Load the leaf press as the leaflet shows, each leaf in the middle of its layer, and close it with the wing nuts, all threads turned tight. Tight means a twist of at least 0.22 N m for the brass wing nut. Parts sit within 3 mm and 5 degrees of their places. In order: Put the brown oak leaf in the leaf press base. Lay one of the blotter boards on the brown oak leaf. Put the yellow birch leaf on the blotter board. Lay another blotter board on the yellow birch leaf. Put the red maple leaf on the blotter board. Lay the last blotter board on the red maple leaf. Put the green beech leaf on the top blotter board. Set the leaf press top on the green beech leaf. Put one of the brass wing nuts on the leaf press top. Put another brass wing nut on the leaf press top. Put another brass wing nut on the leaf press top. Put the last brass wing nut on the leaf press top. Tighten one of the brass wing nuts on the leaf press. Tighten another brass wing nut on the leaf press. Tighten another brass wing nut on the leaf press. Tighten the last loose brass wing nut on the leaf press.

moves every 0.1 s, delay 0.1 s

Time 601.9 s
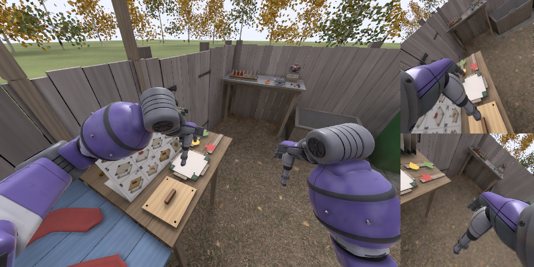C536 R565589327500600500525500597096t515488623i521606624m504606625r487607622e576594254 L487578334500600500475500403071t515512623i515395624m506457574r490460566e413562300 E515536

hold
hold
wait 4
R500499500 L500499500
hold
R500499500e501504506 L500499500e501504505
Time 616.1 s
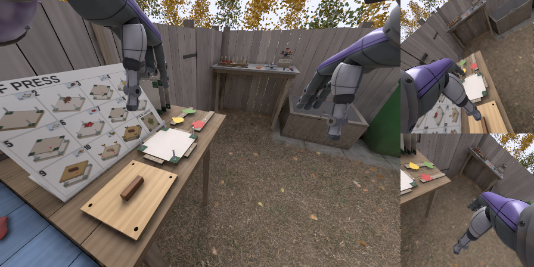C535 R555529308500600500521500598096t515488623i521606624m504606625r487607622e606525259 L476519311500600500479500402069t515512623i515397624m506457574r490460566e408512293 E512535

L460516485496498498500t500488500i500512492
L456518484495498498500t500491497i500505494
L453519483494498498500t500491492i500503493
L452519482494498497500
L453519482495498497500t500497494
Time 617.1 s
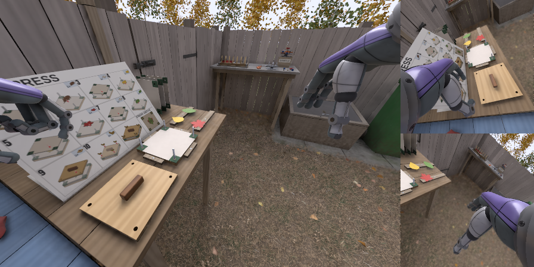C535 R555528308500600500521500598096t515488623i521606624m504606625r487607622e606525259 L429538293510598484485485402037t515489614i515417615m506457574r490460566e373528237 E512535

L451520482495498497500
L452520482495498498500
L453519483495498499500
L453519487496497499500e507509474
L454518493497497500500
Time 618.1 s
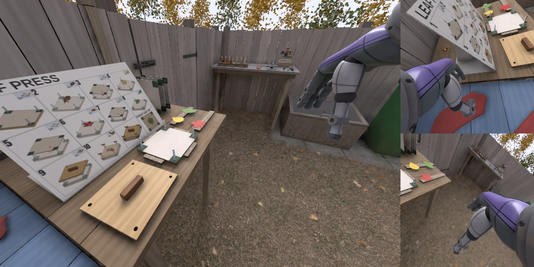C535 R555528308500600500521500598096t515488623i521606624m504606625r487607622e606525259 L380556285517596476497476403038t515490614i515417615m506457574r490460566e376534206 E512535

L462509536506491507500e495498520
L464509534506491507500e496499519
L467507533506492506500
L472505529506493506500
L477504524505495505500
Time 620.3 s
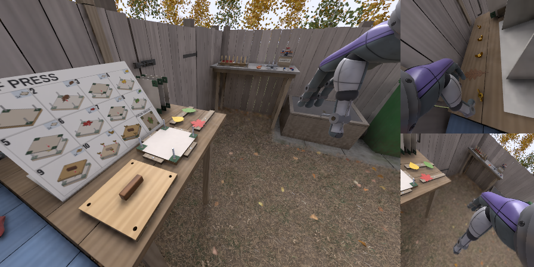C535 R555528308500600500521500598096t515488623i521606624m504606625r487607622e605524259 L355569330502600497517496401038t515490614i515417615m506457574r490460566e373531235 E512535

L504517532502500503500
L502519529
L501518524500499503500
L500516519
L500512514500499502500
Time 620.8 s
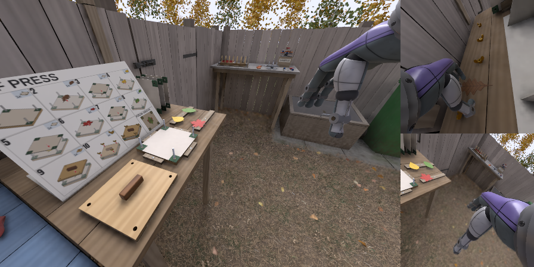C535 R555528308500600500521500598096t515488623i521606624m504606625r487607622e606524259 L356578346497600498517498401038t515490614i515417615m506457574r490460566e375532249 E512535

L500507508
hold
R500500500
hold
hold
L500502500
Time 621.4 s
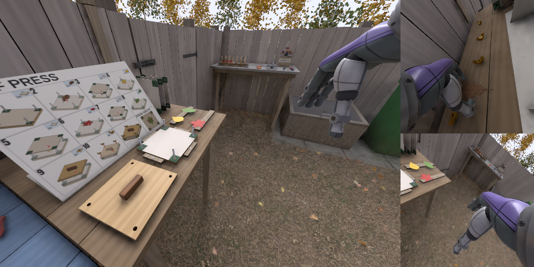C535 R555528308500600500521500598096t515488623i521606624m504606625r487607622e605524259 L356581348496600498518499402038t515490614i515417615m506457574r490460566e376532253 E512535

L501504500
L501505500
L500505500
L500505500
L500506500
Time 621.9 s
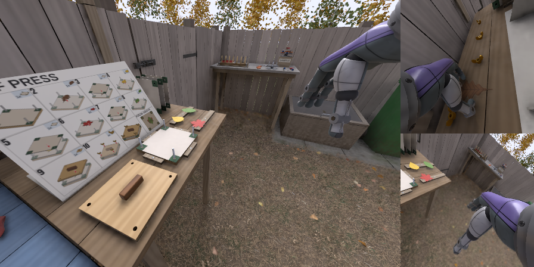C535 R555528308500600500521500598096t515488623i521606624m504606625r487607622e605524259 L356582349496600499518499402038t515490614i515417614m506457574r490460566e376532253 E512535

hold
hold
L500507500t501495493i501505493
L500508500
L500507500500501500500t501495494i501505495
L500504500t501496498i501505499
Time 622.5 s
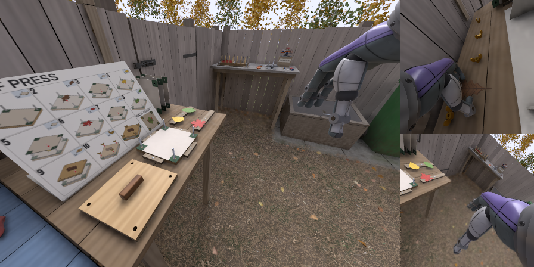C535 R555528308500600500521500598096t515488623i521606624m504606625r487607622e605524259 L357584349496600498518499402031t515485608i516421608m506457574r490460566e376532253 E512535

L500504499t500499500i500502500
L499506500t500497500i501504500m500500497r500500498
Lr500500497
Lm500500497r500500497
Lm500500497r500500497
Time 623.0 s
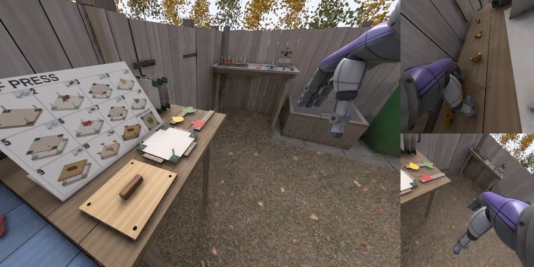C535 R555528308500600500521500598096t515488623i521606624m504606625r487607622e605524260 L356584349496600499517500401030t516484607i516421607m506457572r490460564e375532253 E512535

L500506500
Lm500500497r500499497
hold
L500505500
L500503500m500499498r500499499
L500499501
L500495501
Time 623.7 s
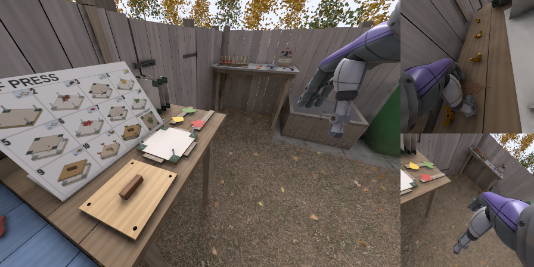C535 R555528308500600500521500598096t515488623i521606624m504606625r487607622e605524259 L356584349496600499517500401030t516484607i516421607m506456567r490458559e376532253 E512535

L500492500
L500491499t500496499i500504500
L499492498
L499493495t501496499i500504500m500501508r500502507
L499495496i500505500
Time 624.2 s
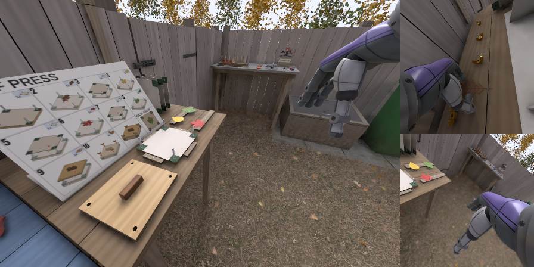C535 R555528308500600500521500598096t515488623i521606624m504606625r487607622e605524259 L356581348496600498517499401023t516480607i517427607m506456566r490458559e376532252 E512535

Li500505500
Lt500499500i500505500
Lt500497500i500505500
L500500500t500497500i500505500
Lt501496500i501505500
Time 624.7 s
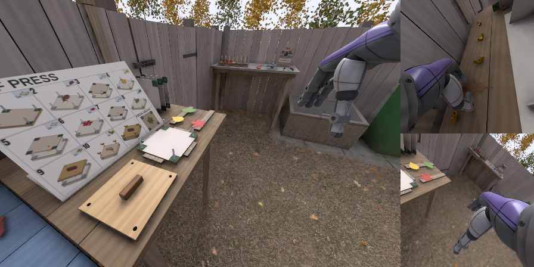C535 R555528308500600500521500598096t515488623i521606624m504606625r487607622e605524259 L356579347496600499517499401015t517476606i517434608m506457574r490460566e375532251 E512535

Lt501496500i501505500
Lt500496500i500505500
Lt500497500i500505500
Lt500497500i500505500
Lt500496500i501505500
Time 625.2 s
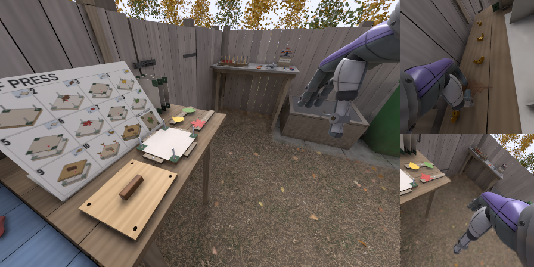C535 R555528308500600500521500598096t515488623i521606624m504606625r487607622e605524259 L356579347496600499517499401006t517470606i518441608m506457574r490460566e375532251 E512535

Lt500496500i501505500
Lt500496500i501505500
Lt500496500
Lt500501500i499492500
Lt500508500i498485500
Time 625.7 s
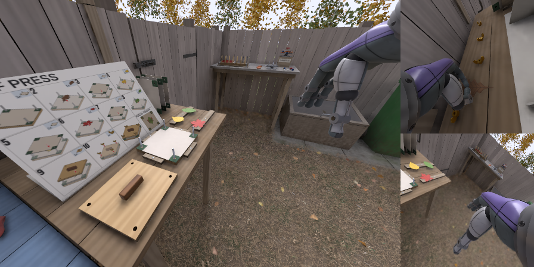C535 R555528308500600500521500598096t515488623i521606624m504606625r487607622e605524259 L356579347496600499517499401000t517465606i519448608m506457574r490460566e375532251 E512535

Lt499513501i497482500
Lt499516501i498483500
Lt498515505i497483506
Lt498513506
Lt497508505
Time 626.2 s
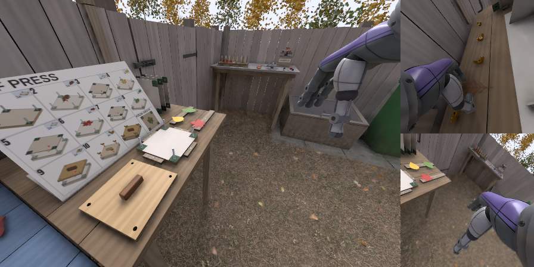C535 R555528308500600500521500598096t515488623i521606624m504606625r487607622e605524259 L356579347496600499517499401026t516482608i516423610m506457574r490460566e375532251 E512535

Lt499504502i500498501
Lt499501501
Lt501500501
hold
Lt501500500
hold
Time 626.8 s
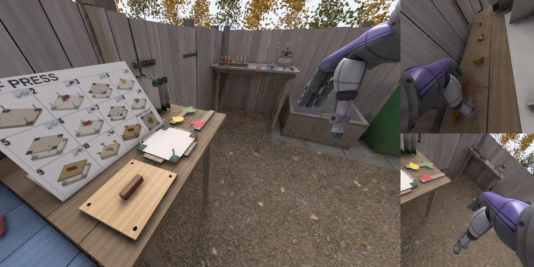C535 R555528308500600500521500598096t515488623i521606624m504606625r487607622e605524259 L356579347496600499517499401037t515489614i515417614m506457574r490460566e375532251 E512535

L500500501
L501502504500501500500
L502503506
L501503504500501500500
L500501502
hold
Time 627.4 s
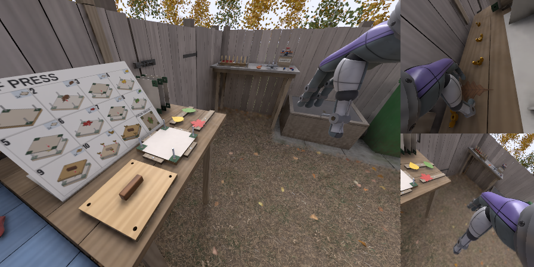C535 R555528308500600500521500598096t515488623i521606624m504606625r487607622e605524259 L356580349496600499515499401037t515490614i515417614m506457574r490460566e376532253 E512535

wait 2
L500502500
L500504501
L500505501
L500506500500501500500
L500506500
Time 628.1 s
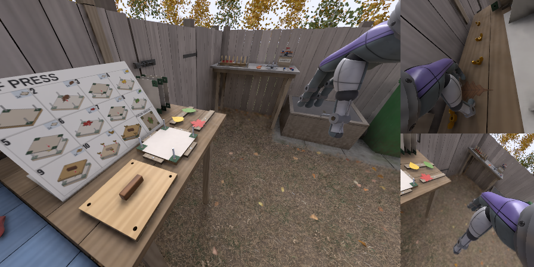C535 R555528308500600500521500598096t515488623i521606624m504606625r487607622e605524259 L357582349496600499515499401037t515490614i515417614m506457574r490460566e376532253 E512535

L500505500
L500505500i500500501
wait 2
L500507500t500495493i501505493
L500508500
L500508500t501495495i501505495
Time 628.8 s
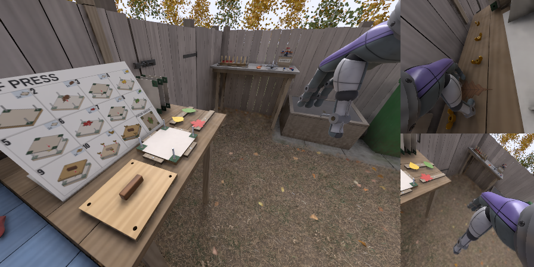C535 R555528308500600500521500598096t515488623i521606624m504606625r487607622e605524259 L356582350496600499515500401037t515489613i515417614m506457574r490460566e376532254 E512535

L500505499t501495498i501505499
L500505499t500498500i500502500
L500506500t500497500i500504500m500500497r500500497
hold
Lm500500497r500500497
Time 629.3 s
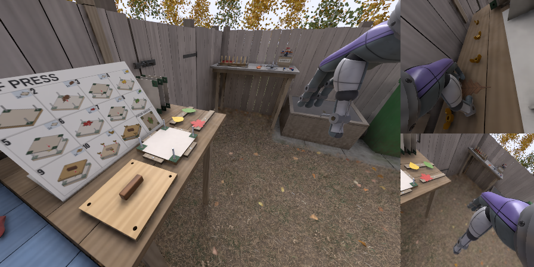C535 R555528308500600500521500598096t515488623i521606624m504606625r487607622e605524259 L356584350496600500515500401030t516484607i516421607m506457573r490460565e376533254 E512535

Lm500500497r500500497
hold
Lm500500497r500499498
hold
hold
L499505500
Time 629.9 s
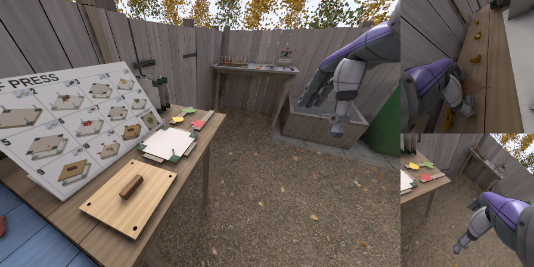C535 R555528308500600500521500598096t515488623i521606624m504606625r487607622e605524260 L356584350496600499515500401030t516484607i516421607m506457567r490459560e376533254 E512535

L499503500
L500502500
L500502500m500499499r500499499
L500501500
hold
L500500500
hold
Li501504499
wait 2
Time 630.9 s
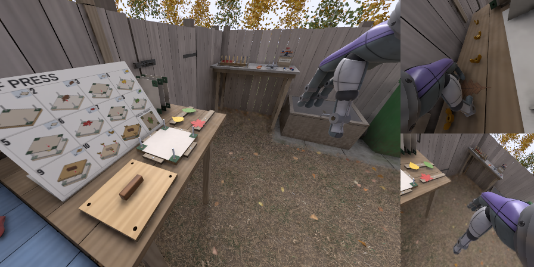C535 R555528308500600500521500598096t515488623i521606624m504606625r487607622e605524259 L357584349496600499515499401031t516484608i516421608m506456566r490458559e376532253 E512535

hold
L500499500
hold
L500498500
Lt501497499i500503500
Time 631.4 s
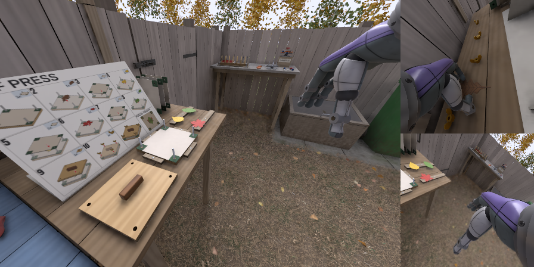C535 R555528308500600500521500598096t515488623i521606624m504606625r487607622e605524259 L357584349496600499515499401026t516482607i517425607m506456566r490458559e376532253 E512535

L500498500t501499499i500502501m500501508r500502507
L500498500t501496500i500504501
Lt500497500i500504501
Lt500497500i500505500
Li500505500
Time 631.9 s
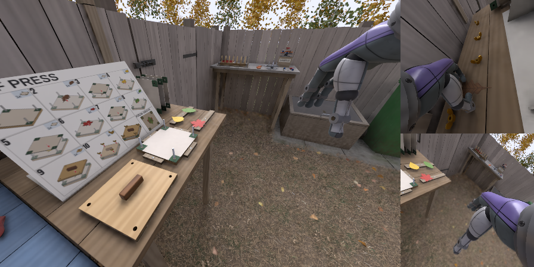C535 R555528308500600500521500598096t515488623i521606624m504606625r487607622e605524259 L357583349496600499515499401019t517477607i517430608m506457574r490460566e376532253 E512535

Lt501497500i501505500
Li501505500
Lt501497500i501505500
Lt500497500i500505500
Lt500496500i500505500
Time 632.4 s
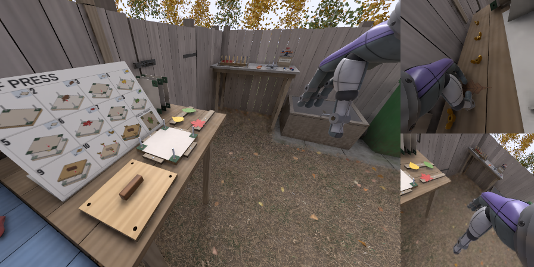C535 R555528308500600500521500598096t515488623i521606624m504606625r487607622e605524259 L357583349496600499515499401011t518473607i518437608m506457574r490460566e376532253 E512535

Lt500496500i501505500
Lt500496500i501505500
Lt500496500i501505500
Lt500496500i500505500
Lt500496499i500505499
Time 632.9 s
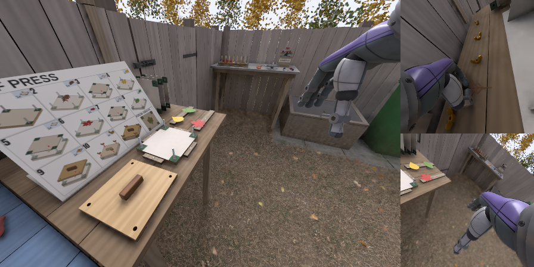C535 R555528308500600500521500598096t515488623i521606624m504606625r487607622e605524259 L357583349496600499515499401001t517467607i519445608m506457574r490460566e376532253 E512535

Lt500496499
Lt500499500i499495500
L500495500t500506501i498488500
L500490500t500512501i498483500
L500491500500503500500t499516500i498483500
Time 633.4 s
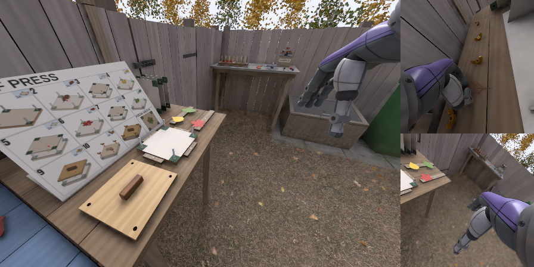C535 R555528308500600500521500598096t515488623i521606624m504606625r487607622e605524259 L357582349496600499515499401001t517465607i518443608m506457574r490460566e376532253 E512535

L500496500500508499500t498517503i498483503
L500500500500510498500t497513505i498487505
L501501500500510499500t498508504
L501500500500510499500
L500500500500510499500
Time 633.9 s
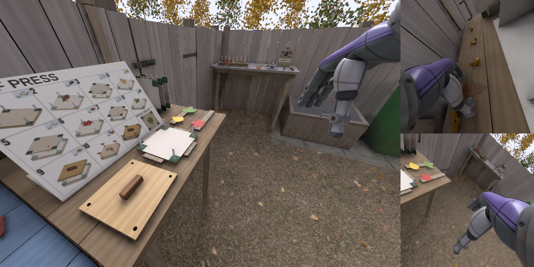C535 R555528308500600500521500598096t515488623i521606624m504606625r487607622e606524259 L357580349498600499500499400035t515488612i515418613m506457574r490460566e376532255 E512535

L500500501500510499500
L500501501499510499500
L500501500499510498500
L500500500500510498500
L501500500500510499500
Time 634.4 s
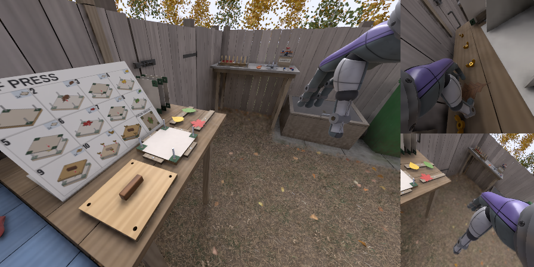C535 R555528308500600500521500598096t515488623i521606624m504606625r487607622e605524259 L357580350500600499481499402036t515488612i515418613m506457574r490460566e378533259 E512535

L501500500500510499500
L501501500500510499500
L500501500500509499500
L500500501500506499500
hold
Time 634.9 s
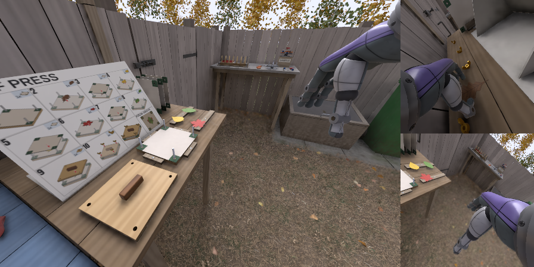C535 R555528308500600500521500598096t515488623i521606624m504606625r487607622e605524259 L357580350502600499464500407036t515488612i515418613m506457574r490460566e380533265 E512535

L500500500
hold
hold
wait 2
L500503499
L499506498500498500500
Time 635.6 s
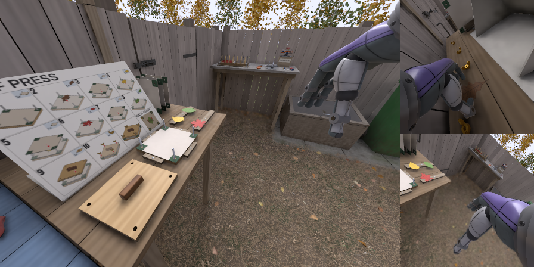C535 R555528308500600500521500598096t515488623i521606624m504606625r487607622e605524259 L357580350502600499463500407036t515488612i515418613m506457574r490460566e381533266 E512535

L499506498
L500505500
L500505500
L500505500
L500505500
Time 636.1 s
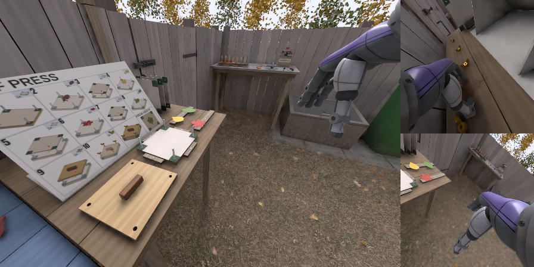C535 R555528308500600500521500598096t515488623i521606624m504606625r487607622e605524259 L357583349502600499465500406036t515488612i515418613m506457574r490460566e380534264 E512535

Lt501500500
hold
Lt501500501
Lt502497497i501503496
L500506500t502495495i501505495
L500508500t501495496i501505496
L501507500t500495498i500505499
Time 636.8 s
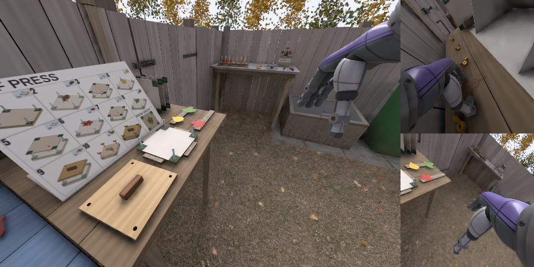C535 R555528308500600500521500598096t515488623i521606624m504606625r487607622e605524259 L357584349502600499465500406029t516484607i516422608m506457574r490460566e380534265 E512535

L501506500t500495500i500505500
Lt500498500i500502500m500500499
Lt501497499i501504499m500500497r500500497
hold
L500506501499501500500t500497500m500500497r500500497
Li500504500m500500497r500500497
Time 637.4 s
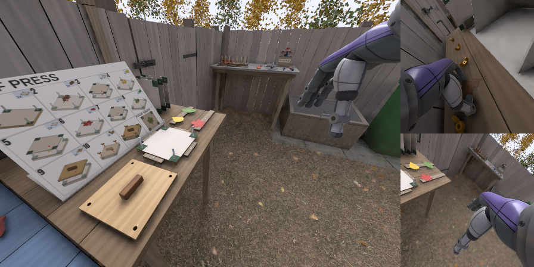C535 R555528308500600500521500598096t515488623i521606624m504606625r487607622e605524260 L357584349502600499465500406028t516482606i516422607m506456572r490460564e380535265 E512535

L501506501
Lm500500497r500499498
L501503500
L501499500
L500495501m500499499r500499499
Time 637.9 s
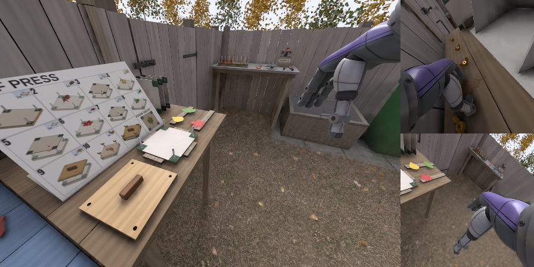C535 R555528308500600500521500598096t515488623i521606624m504606625r487607622e605524260 L357584349502600499465500406028t516483607i516422607m506456568r490459560e380535265 E512535

L500492500
L500494500
hold
hold
L500490498500497500500
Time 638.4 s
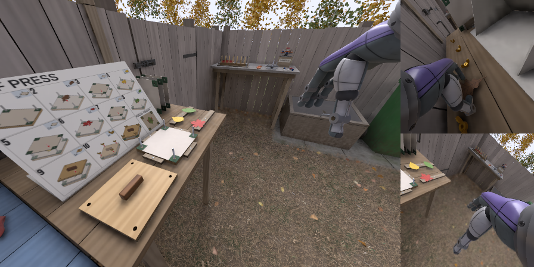C535 R555528308500600500521500598096t515488623i521606624m504606625r487607622e605524259 L357582349502600498464499407029t516483607i516422608m506456566r490458559e381534265 E512535

L500481494500494500500
L498476484500491500500
L496475474500489500500
L494479461500487500500
L493484453500487500500e488495442
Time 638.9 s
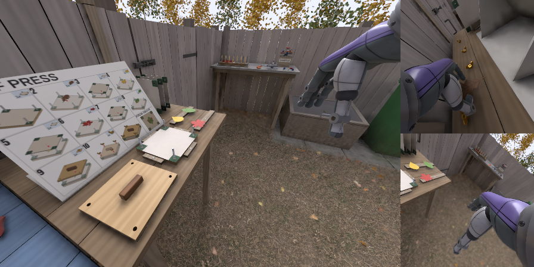C535 R555528308500600500521500598096t515488623i521606624m504606625r487607622e605524259 L356573343502600499476499403029t516483607i516422608m506456566r490458559e376531254 E512535

L493487448500486499500e492499441
L494488449500487499500e497498446
L500488451500489499500e501496449
L508488453499492500500e505496451
L519488457
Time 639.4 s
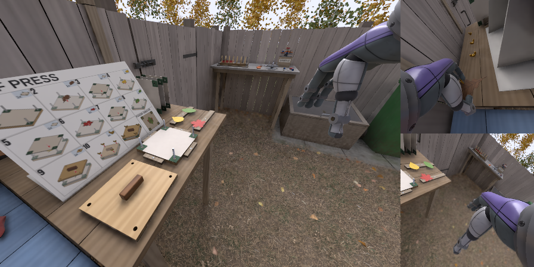C535 R555528308500600500521500598096t515488623i521606624m504606625r487607622e606524259 L354565316502600500501500400029t516483607i516422608m506456566r490458559e373529223 E512535

L527489460
L534489462500503499500
L538489463500505499500
L540489464499505499500e514504467
L540489466499505499500
